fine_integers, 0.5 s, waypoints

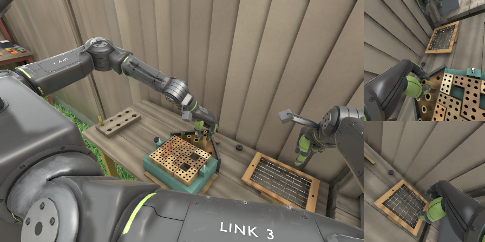R 541 -436 190, -1 0 -100, 99 16 -1, 24, tips 15 20 124, 15 74 126, 6 44 74, -10 40 66, -22 39 59. L 495 -141 133, 3 -1 -100, -71 70 -2, 11, tips 15 -32 124, 24 -56 126, 6 -59 125, -10 -43 56, -22 -42 50. Base. Camera 35 -377 593, 63 48 -60, 61 -79 1
54089,-43642,18969,-20294,-23944,108,2415,1542,1955,12418,1504,7381,12566,638,4360,7414,-1018,4010,6616,-2176,3932,5934,49471,-14058,13300,-12069,28791,-281,1065,1524,-3199,12424,2372,-5594,12586,616,-5934,12527,-1008,-4345,5567,-2201,-4204,5037,0,0,0

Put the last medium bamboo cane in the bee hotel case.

54083,-43651,18966,-20294,-23946,116,2421,1551,1935,12423,1467,7426,12564,636,4365,7429,-1025,4012,6561,-2103,3942,5867,49508,-14081,11962,-12064,28795,-282,0,1684,-4308,12119,2221,-4946,12366,598,-5442,12308,-1019,-4369,5551,-2150,-4158,5118,1,4,2
